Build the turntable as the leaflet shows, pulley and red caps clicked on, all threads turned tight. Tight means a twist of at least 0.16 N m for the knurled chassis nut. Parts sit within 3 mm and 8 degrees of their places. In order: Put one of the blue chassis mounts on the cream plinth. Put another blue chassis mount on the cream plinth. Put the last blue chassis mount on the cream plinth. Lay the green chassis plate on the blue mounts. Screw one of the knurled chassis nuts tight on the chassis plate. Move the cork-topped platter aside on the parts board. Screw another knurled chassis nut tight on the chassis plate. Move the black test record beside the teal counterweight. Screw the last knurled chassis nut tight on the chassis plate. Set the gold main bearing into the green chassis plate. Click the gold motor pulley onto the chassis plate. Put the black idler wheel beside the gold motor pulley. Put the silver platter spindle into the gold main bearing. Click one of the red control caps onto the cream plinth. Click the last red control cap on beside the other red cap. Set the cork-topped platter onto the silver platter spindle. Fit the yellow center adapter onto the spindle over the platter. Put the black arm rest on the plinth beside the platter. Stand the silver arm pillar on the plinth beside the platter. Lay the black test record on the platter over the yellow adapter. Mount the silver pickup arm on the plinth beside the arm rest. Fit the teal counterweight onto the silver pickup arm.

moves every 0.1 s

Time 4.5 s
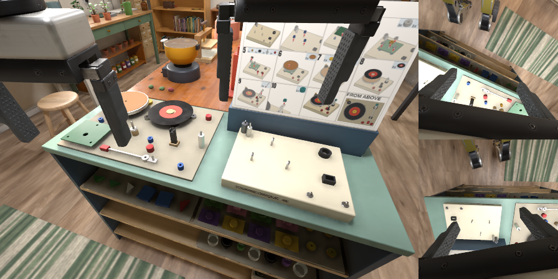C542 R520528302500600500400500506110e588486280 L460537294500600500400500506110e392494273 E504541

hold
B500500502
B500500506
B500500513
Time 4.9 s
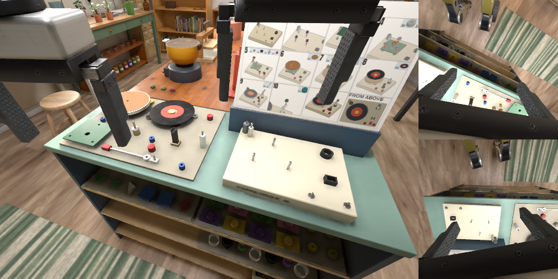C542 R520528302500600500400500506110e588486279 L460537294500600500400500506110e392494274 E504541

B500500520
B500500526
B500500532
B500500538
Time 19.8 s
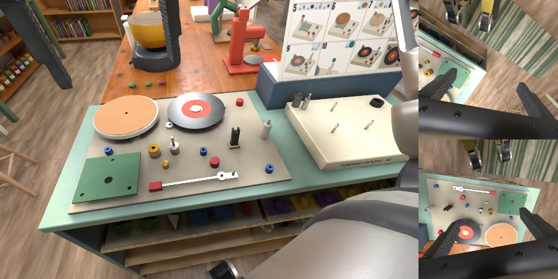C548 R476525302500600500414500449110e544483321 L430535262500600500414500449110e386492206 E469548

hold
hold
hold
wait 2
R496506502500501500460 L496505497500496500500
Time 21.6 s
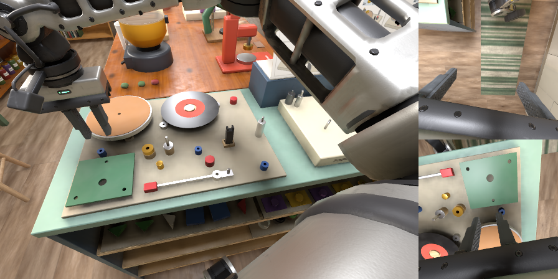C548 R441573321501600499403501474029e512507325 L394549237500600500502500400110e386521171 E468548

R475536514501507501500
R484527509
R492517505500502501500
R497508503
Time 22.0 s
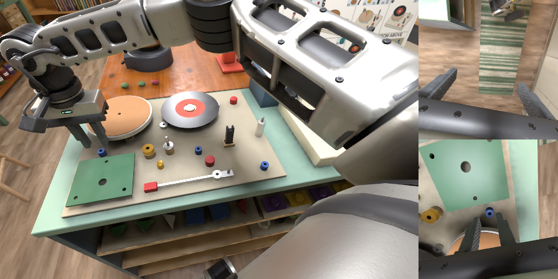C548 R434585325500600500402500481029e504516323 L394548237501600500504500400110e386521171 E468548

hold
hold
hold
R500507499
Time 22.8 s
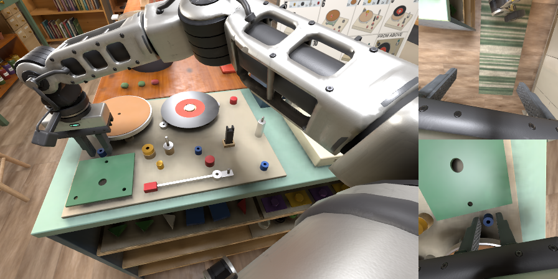C548 R433593325500600500402500481029e503520323 L394548237501600500503500400110e386521171 E468548

hold
hold
R500500500500500500472
hold
hold
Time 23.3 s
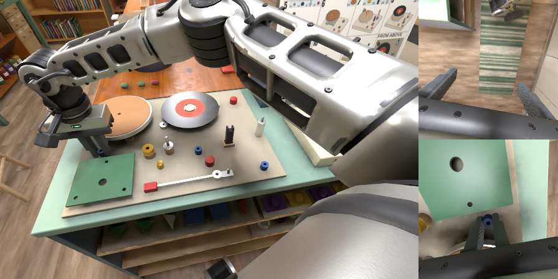C548 R433594325500600500402500480017e503520323 L394548237501600500503500400110e386521171 E468548

hold
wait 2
R502492500
R506483500
R518473502
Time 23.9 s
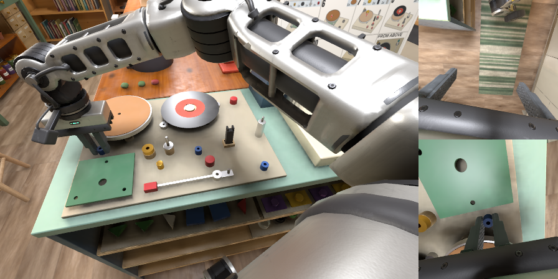C548 R435590325500600500402500480016e505518323 L394548237501600500503500400110e386521171 E468548

R533466504
R545465506e545470516
R551470506
R556478506
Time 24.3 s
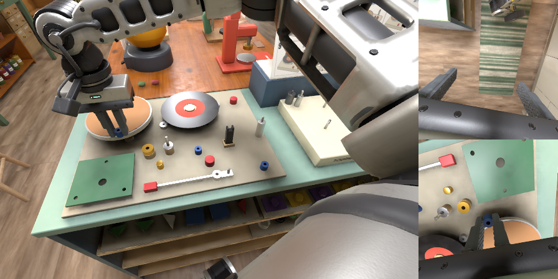C548 R452576327499600500402499480016e523506330 L394548237501600500503500400110e386521171 E468548

R559486507
R561492508
R562496507e560496501
R562499507e561499496
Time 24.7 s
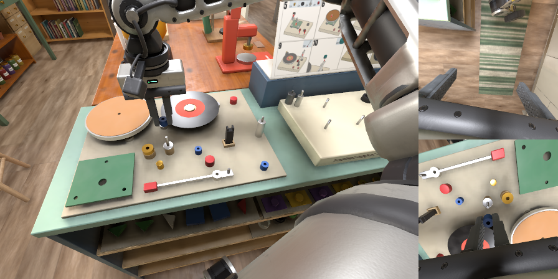C548 R479571330499600500402499480016e550503333 L394548237501600500503500400110e386521171 E468548

R562500507
R562500507
R562500507
R562501508
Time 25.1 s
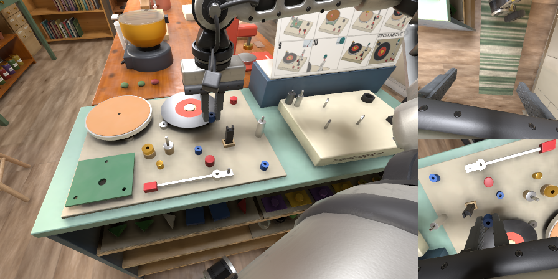C548 R505571333499600500402499480016e577508327 L394548237501600500503500400110e385521171 E468548

R562501508
R562501507
R563501507
R563501507
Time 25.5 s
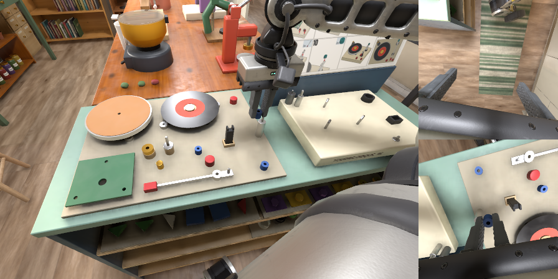C548 R532571336499600500402499480016e601521313 L394548237501600500503500400110e385521171 E468548

R562500507
R562500507
R562501508e519533462
R560501507e515525464
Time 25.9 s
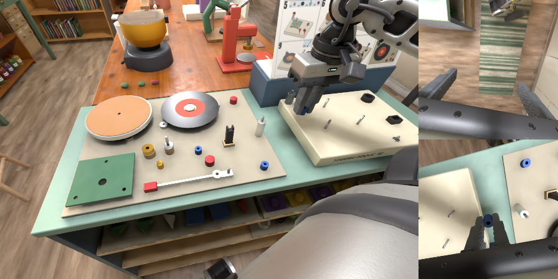C548 R559571339499600500402499480016e613536295 L394548237501600500503500400110e386521172 E468548

R554502506e511511470
R539504504e508500479
R522505503e505496488
R510503502
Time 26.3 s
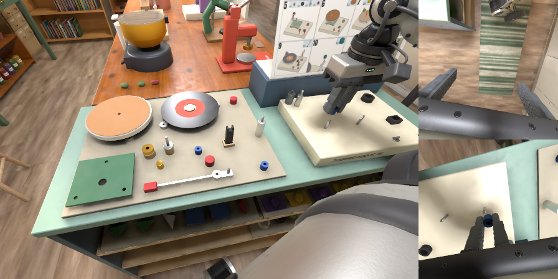C548 R576573341500600500402500480016e617538285 L394548237501600500503500400110e385521171 E468548

hold
hold
hold
R501507498
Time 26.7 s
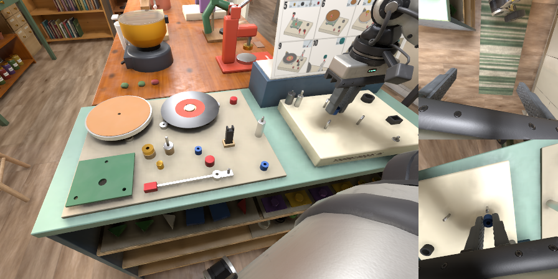C548 R577573341500600500402500480016e617538285 L394548237501600500503500400110e386521171 E468548

R503514497e503494492
R503515498
R501512499
R500507500
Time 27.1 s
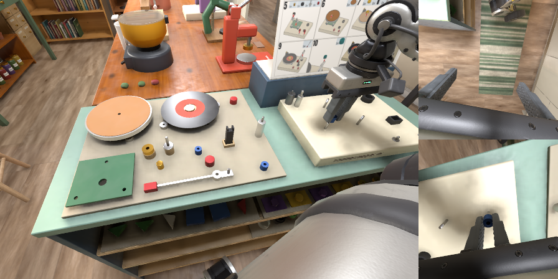C548 R578579341500600500402500480016e618537282 L394548237501600500503500400110e386521171 E468548

hold
hold
hold
R500506500
R500513500
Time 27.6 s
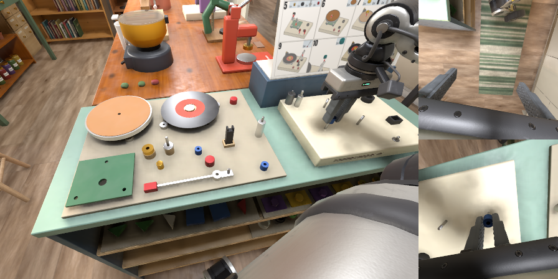C548 R578580341500600500402500480016e618537282 L394548237501600500503500400110e386521171 E468548

R500516500
R500515500500500500510
R500509500500500500508
hold
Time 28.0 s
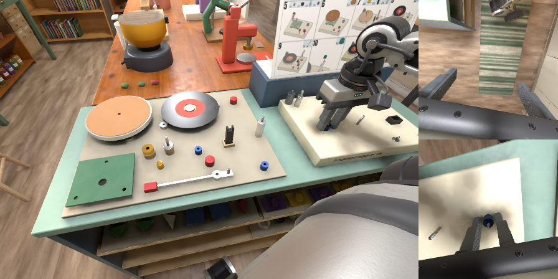C548 R578586341500600500402500480024e618536281 L394548237501600500503500400110e386521171 E468548

hold
hold
hold
R500493500
R499484499
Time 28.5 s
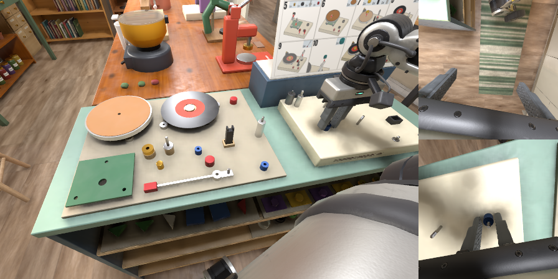C548 R578584340500600500402500480024e618536281 L394548237501600500503500400110e385521171 E468548

R492472495499502500500e498503506
R483465490498503500504e498498510
R470471482497505499500
R458483474495507499500
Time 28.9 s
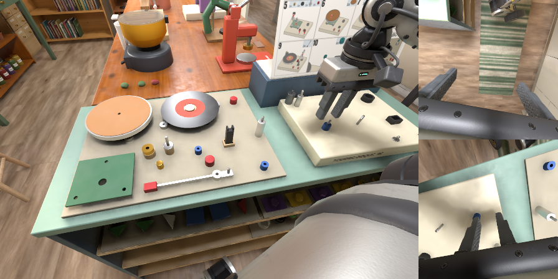C548 R567571334500600497401500486028e617535286 L394548237501600500503500400110e385521172 E468548

R452493471494508499500
R450500470494509499500
R451507471494509500500
R453515472494508501500
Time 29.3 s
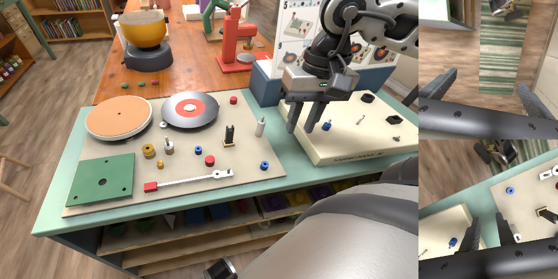C548 R546572322501599488400501499028e612529298 L394548237501600500503500400110e386521172 E468548

R459524475494507501500
R466530480495506501500
R479526487497504501500
R490518493499502501500
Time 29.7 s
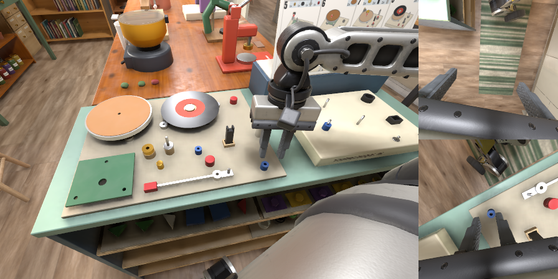C548 R534583314500598483400501506028e605527308 L394548237501600500503500400110e386521171 E468548

R496510498
hold
hold
hold
R500508500
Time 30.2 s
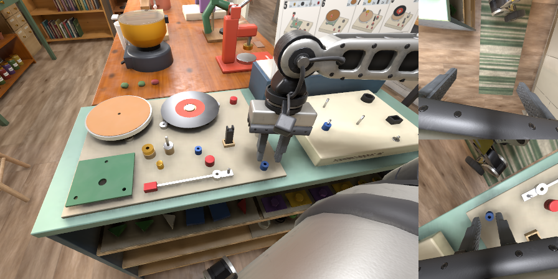C548 R534585314499598483400500507028e605527309 L394548237501600500503500400110e385521172 E468548

R499517501
R500520501
R500518500
R500511500
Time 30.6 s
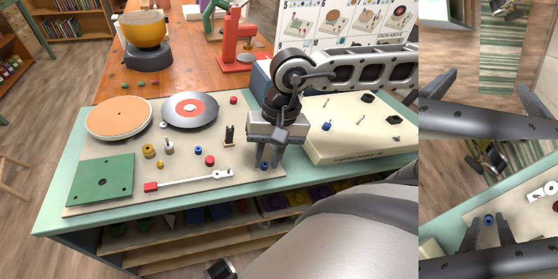C548 R534592314499598483400500507028e604528310 L394548237501600500503500400110e385521171 E468548

hold
R500500500
R500500500500500500472
hold
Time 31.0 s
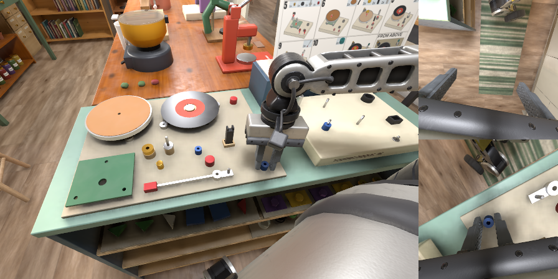C548 R534593314499598483400500507016e604528310 L394548237501600500503500400110e385521172 E468548

hold
hold
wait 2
R501492500
R505484502
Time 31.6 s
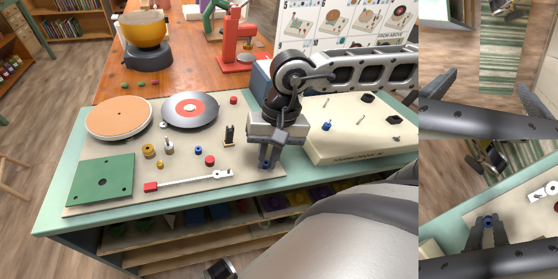C548 R534591314499599483400500507016e604528310 L394548237501600500503500400110e386521171 E468548

R516474508
R529467513
R539466518e519507469 Le499500500
R545470521
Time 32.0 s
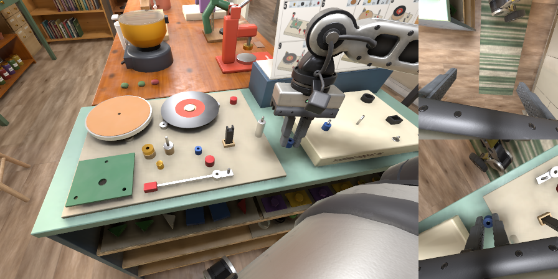C548 R548577321498599483400499507016e612529299 L394548237501600500503500400110e385521172 E468548

R549478523
R553486524
R555492525
R556497526e508495481
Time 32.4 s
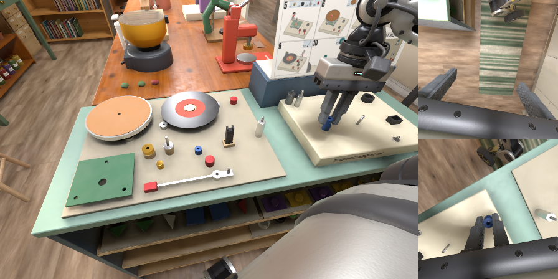C548 R570571332498598482400499507016e617533288 L394548237501600500503500400110e385521172 E468548

R556499526e506484487
R555500526e504485492
R553500525e502492498
R548501522
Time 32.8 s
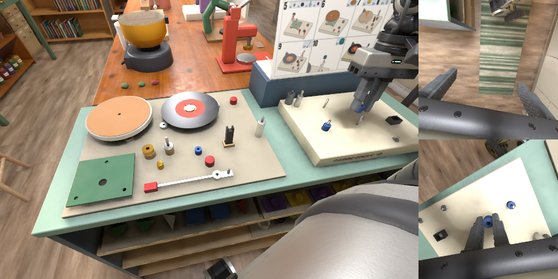C548 R594571342498598482400499507016e618528284 L394548237501600500503500400110e385521171 E468548

R534504516
R519506509
R508505504
hold
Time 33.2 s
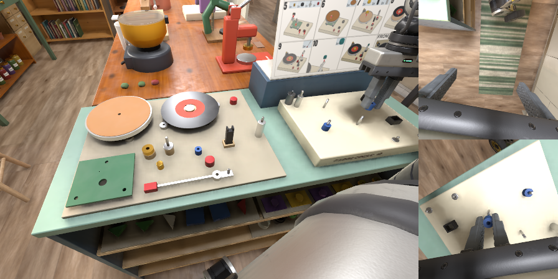C548 R601573346499598483400500507016e618527285 L394548237501600500503500400110e385521171 E468548

hold
hold
R500506497
R500513495
R500514496
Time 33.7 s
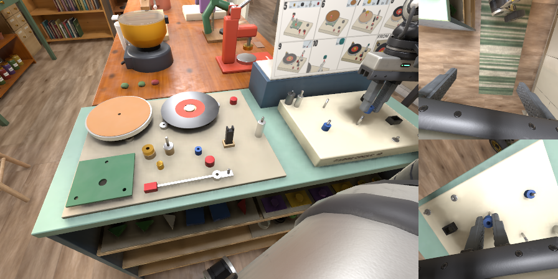C548 R601576345499598483400500507016e618527284 L394548237501600500503500400110e385521171 E468548

R500512498
R500507500
R500503500
hold
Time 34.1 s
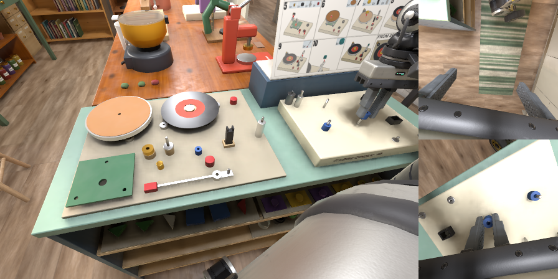C548 R601579344499598483400500507016e618527283 L394548237501600500503500400110e385521171 E468548

hold
R500506500
R500513500
R500516500
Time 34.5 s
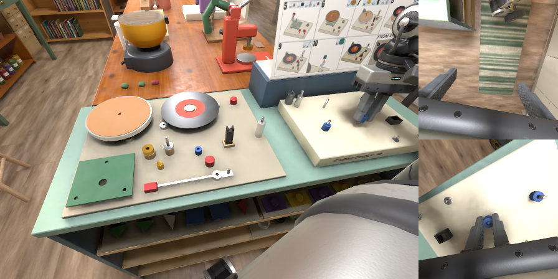C548 R601583344499598483400500507016e618527283 L394548237501600500503500400110e385521171 E468548

R500515500500500500510
R500509500500500500508
hold
hold
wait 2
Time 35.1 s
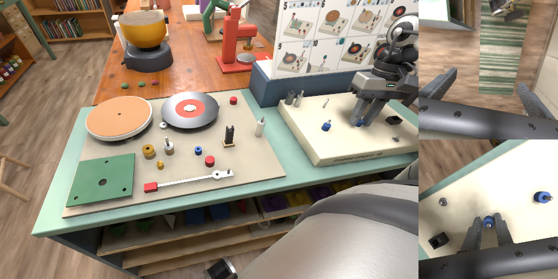C548 R601586344499598483400500507024e618527284 L394548237501600500503500400110e385521171 E468548

R500492500
R498483500
R489473498e500503500
R478467496501500500505e499504502
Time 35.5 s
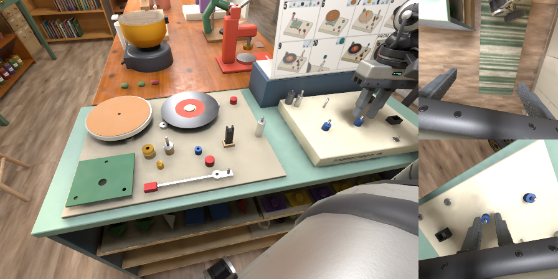C548 R598577343499599483400500507026e618527283 L394548237501600500503500400110e385521171 E468548

R462475493502499500500
R449488489502498500500
R444498487502498500500
R443503487503498500500
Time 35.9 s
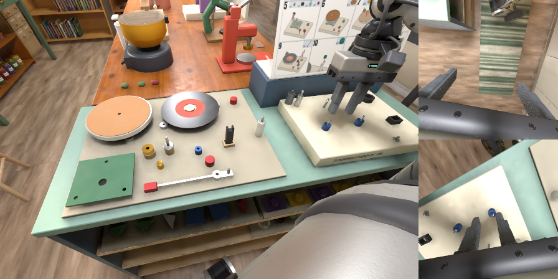C548 R576572339500599487400501504029e617527286 L394548237501600500503500400110e385521172 E468548

R442506486503497500500
R442508486502497501500
R442509486502498501500
R442509486503498501500
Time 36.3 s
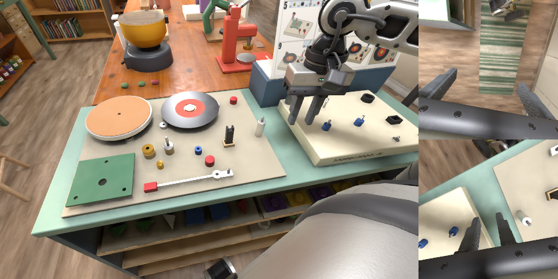C548 R551575333501600492400501500029e612527297 L394548237500600500503500400110e385521172 E468548

R443508487503498501500
R443508488503498501500
R442509489503498501500e462502544
R442509490502498501500e456500543
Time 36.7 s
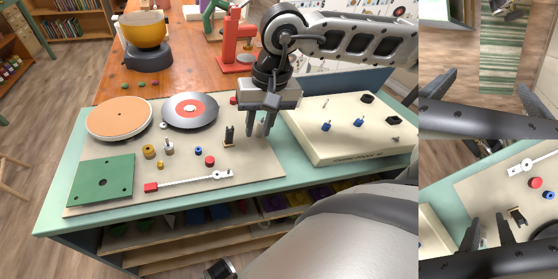C548 R525580327501600496400500497029e599529316 L394548237500600500503500400110e385521171 E468548

R442508492502498501500e450500540
R443508495502498500500
R445507499502498501500
R451507502502499501500
